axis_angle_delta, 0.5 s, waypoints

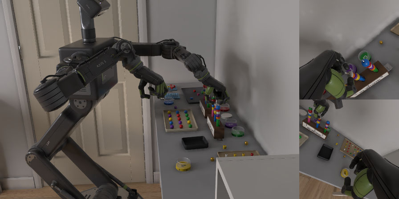R 390 -286 238, 0 1 -100, 99 16 0, 13, tips 17 27 106, 18 67 107, 7 44 74, -10 40 66, -21 39 60. L 611 -10 125, 0 1 -100, -98 -18 0, 11, tips 17 -29 106, 17 -65 108, 7 -43 72, -10 -40 64, -22 -40 58. Base. Camera 673 -1431 660, -24 91 -34, 97 24 -4

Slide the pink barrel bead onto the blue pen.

right gripper: 1.3; thumb: 0.0 -0.1 0.0; index: 0.0 0.0 0.0; middle: 0.0 0.0 0.0; ring: 0.0 0.1 0.0; little: 0.0 0.0 0.0
left position: -0.3 1.1 4.9; rotation: 0.03 -0.02 -1.00 1.8; thumb: 0.0 0.0 0.0; index: 0.0 0.0 0.0; middle: 0.0 0.0 0.2; ring: 0.0 0.0 0.2; little: 0.0 0.0 0.1
base: 0.0 0.0 0.0
